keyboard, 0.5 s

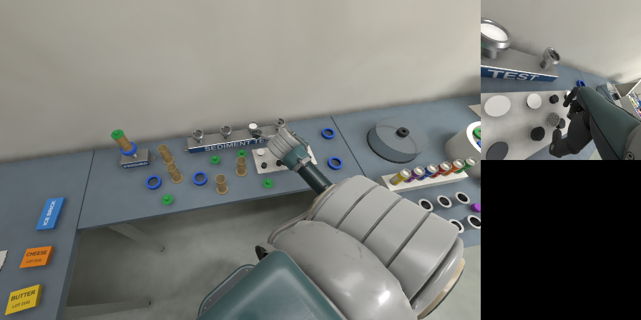R 190 672 445, 13 99 -4, 55 -3 84, 31, tips 16 15 107, 16 79 108, 6 43 74, -10 40 66, -21 39 60. Base. Head -38 58. Camera 710, 0 84 54, 100 0 0

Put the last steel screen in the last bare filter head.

> f9 x4 thumb 0 3 0 index 0 -3 -1 little 0 1 -1
